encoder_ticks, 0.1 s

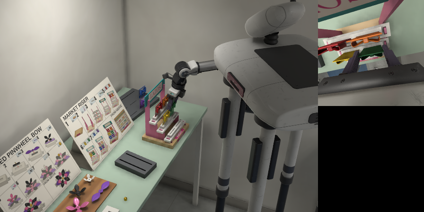R joints 31 91 -91 124 -99 79 45, 624 244 943, 16 18 -97, 75 -66 0, 59. Torso joints 680. Base. Camera -1135 778 2113, 81 -22 -54, -26 -97 0
2406,3086,1016,3454,920,2942,2558,59,680,0,0,2048

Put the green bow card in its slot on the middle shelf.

2405,3081,1006,3452,910,2936,2558,49,680,0,0,2048
